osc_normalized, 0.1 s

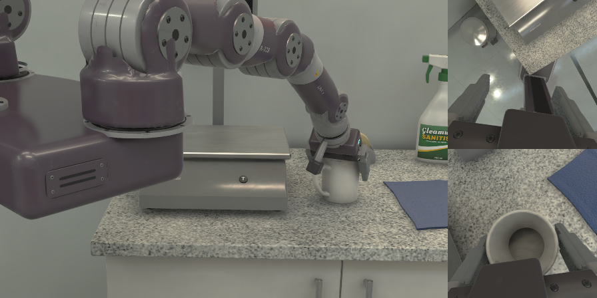R 730 -3 65, 59 23 -78, 38 -92 1, 94. L 346 228 348, 0 0 -100, 0 -100 0, 94. Camera -412 -824 527, 67 69 -29, 72 -69 1

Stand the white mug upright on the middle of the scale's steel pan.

[0.000, 0.000, 0.000, 0.000, 0.000, 0.000, -1.00, 0.000, 0.000, 0.000, 0.000, 0.000, 0.000, -1.00]
